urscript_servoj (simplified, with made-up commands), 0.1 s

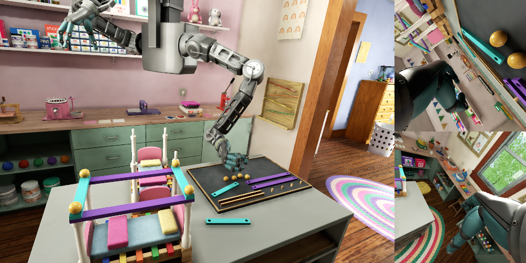R joints 112 15 -91 92 -104 85 -102, 544 49 517, 0 0 -100, 100 0 0, 96, tips 15 -12 123, 21 106 124, 4 106 125, -13 107 122. L joints -26 74 -33 98 -37 -82 49, 288 682 122, -7 100 -5, -99 -6 11, 15, tips 17 -26 106, 17 -68 108, 6 -43 74, -10 -40 66. Torso joints 604. Base. Camera 1006 909 507, -79 -51 -34, -56 82 6
right: servoj([1.9621, 0.2612, -1.5951, 1.6121, -1.8201, 1.4920, -1.7783])
right: rq_move(0)
right: set_thumb([0.015, -0.012, 0.123])
right: set_index([0.021, 0.106, 0.124])
right: set_middle([0.004, 0.106, 0.125])
right: set_ring([-0.013, 0.107, 0.122])
left: servoj([-0.4617, 1.2923, -0.5798, 1.7185, -0.6469, -1.4376, 0.8620])
left: rq_move(215)
left: set_thumb([0.017, -0.026, 0.106])
left: set_index([0.017, -0.068, 0.108])
left: set_middle([0.006, -0.043, 0.074])
left: set_ring([-0.010, -0.040, 0.066])
set_torso([0.604])
set_base([0.000, 0.000, 0.0000])

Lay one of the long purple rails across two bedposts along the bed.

left: servoj([-0.5021, 1.1606, -0.3748, 1.7219, -0.5378, -1.4274, 0.7299])
left: rq_move(214)
left: set_index([0.017, -0.068, 0.107])
left: set_middle([0.006, -0.044, 0.074])
left: set_ring([-0.010, -0.040, 0.065])
set_base([0.000, 0.000, -0.0002])
